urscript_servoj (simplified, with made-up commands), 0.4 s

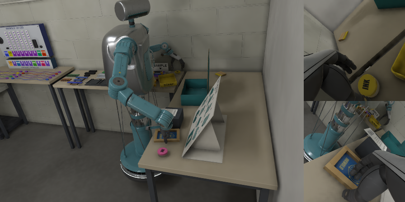R joints 1 72 -16 69 115 -81 -120, 284 -518 23, 0 0 -100, -5 100 0, 36, tips 15 21 124, 21 72 125, 4 72 125. L joints -33 31 37 122 58 -63 -21, 288 443 58, 0 0 -100, -98 17 0, 71, tips 15 -4 124, 21 -90 126, 4 -90 126. Torso joints 345. Base. Camera 462 -1526 811, -19 86 -47, 98 16 -12
right: servoj([0.0151, 1.2596, -0.2868, 1.2097, 2.0062, -1.4063, -2.1004])
right: rq_move(160)
right: set_thumb([0.015, 0.021, 0.124])
right: set_index([0.021, 0.072, 0.125])
right: set_middle([0.004, 0.072, 0.125])
left: servoj([-0.5836, 0.5466, 0.6412, 2.1305, 1.0093, -1.0929, -0.3730])
left: rq_move(66)
left: set_thumb([0.015, -0.004, 0.124])
left: set_index([0.021, -0.090, 0.126])
left: set_middle([0.004, -0.090, 0.126])
set_torso([0.345])
set_base([0.000, 0.000, 0.0000])

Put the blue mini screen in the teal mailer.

right: servoj([0.0425, 1.2303, -0.3019, 1.1783, 1.9804, -1.4127, -2.1135])
right: rq_move(159)
right: set_index([0.021, 0.072, 0.126])
right: set_middle([0.004, 0.073, 0.126])
left: servoj([-0.5832, 0.5466, 0.6407, 2.1319, 1.0079, -1.0937, -0.3713])
set_base([0.000, 0.000, -0.0003])
